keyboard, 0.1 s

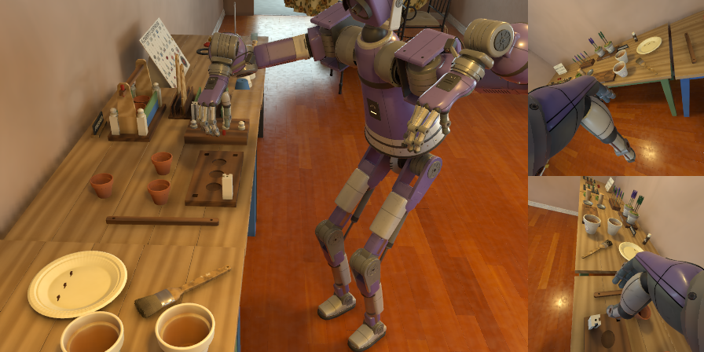R -109 604 1229, 20 98 -9, -54 3 -84, 43, tips 11 20 124, 21 78 125, 4 78 125, -12 77 122. L 348 471 925, 0 100 0, 84 0 54, 96, tips 15 12 123, 21 -106 124, 4 -106 125, -13 -107 122. Base. Camera 1663, 1 53 85, 100 -1 0

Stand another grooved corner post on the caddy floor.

R> a1 w5 x1 thumb 2 -1 0 index 0 -1 1
